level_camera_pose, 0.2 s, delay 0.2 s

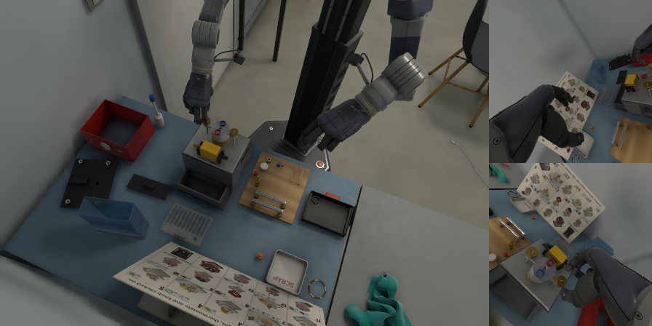R -95 815 618, -1 100 1, -21 0 -98, 34, tips 14 22 124, 23 71 125, 6 71 125, -10 40 66, -21 39 59. L 197 655 417, -23 96 -12, 85 26 45, 64, tips 15 -7 125, 24 -86 126, 7 -86 126, -10 -41 66, -21 -39 59. Base. Camera 1068, 3 88 48, 100 -4 0
R476704405499600501479500402034t500500500i500500500m500500500r500500500l500500500 L549664354477596488585526545064t500500500i500500500m500500500r500500500l500500500 B500500500

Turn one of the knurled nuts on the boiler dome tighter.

R476704405500600500551500414034r500500499 Lm500499500r500500499
